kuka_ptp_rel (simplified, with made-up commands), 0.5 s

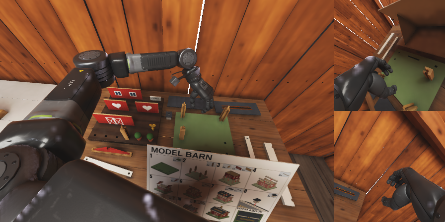R joints 76 93 -36 122 -93 60 -155, 409 -371 1291, 49 9 -86, 85 15 50, 40, tips 15 20 124, 21 74 125, 4 74 125, -12 75 122, -27 77 109. L joints 85 30 -89 85 113 -64 -55, 464 36 980, 1 1 -100, 21 98 1, 36, tips 15 -21 124, 23 -72 125, 6 -72 125, -10 -40 66, -21 -39 59. Torso joints 342. Base. Head 22 51. Camera 67 27 1427, 57 24 -79, 38 -93 -1

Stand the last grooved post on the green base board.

R: PTP_REL {A1 0.10, A2 -0.08, A3 0.14, A4 -0.20, A5 0.16, A6 0.20, A7 -0.17}
L: PTP_REL {A1 -1.42, A2 15.13, A3 1.26, A4 12.25, A5 5.08, A6 -13.68, A7 -21.69}
L: GRIP(36.6)
SET_torso({t1 -1.2})
